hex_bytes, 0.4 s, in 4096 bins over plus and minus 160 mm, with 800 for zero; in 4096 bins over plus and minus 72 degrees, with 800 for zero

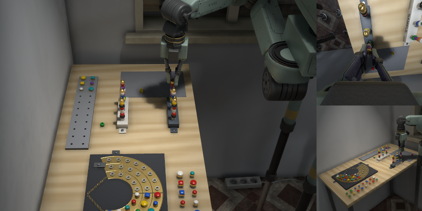R 62 810 1088, 0 100 0, -99 0 11, 11. Camera 1731, 1 65 76, 100 -2 0

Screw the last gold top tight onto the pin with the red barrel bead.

8057FF8017FE7FFAB7FFB
